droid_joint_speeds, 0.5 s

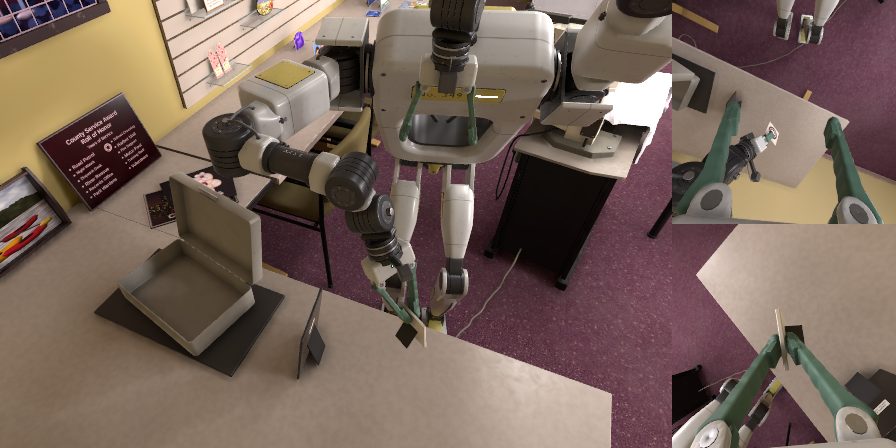R joints 117 31 -88 107 -66 -10 -56, 592 -74 248, 24 38 -89, 66 -74 -14, 5. L joints 168 -2 -83 100 -84 47 -162, 352 -48 538, 0 0 -100, 0 100 0, 124. Torso joints 415. Camera 1147 -121 1035, -71 -13 -69, -15 99 -3

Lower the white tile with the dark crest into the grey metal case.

[0.12, 0.57, 0.13, 0.29, -0.10, 0.28, -0.12, 1.00, 0.00, 0.00, 0.00, 0.00, 0.00, 0.00, 0.00, 0.00, -0.001]
